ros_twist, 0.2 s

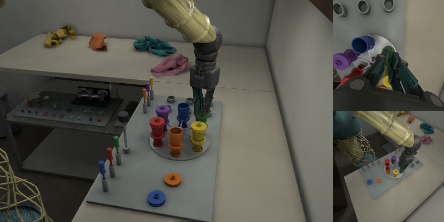R 844 -334 131, 0 0 -100, 53 -85 0, 11. Camera 392 -1030 627, 36 77 -53, 91 -42 0

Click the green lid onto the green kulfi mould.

twist: {linear: {x: -0.004, y: -0.003, z: 0.024}, angular: {x: 0.00, y: 0.00, z: 0.00}}
gripper: {position: 0.000}
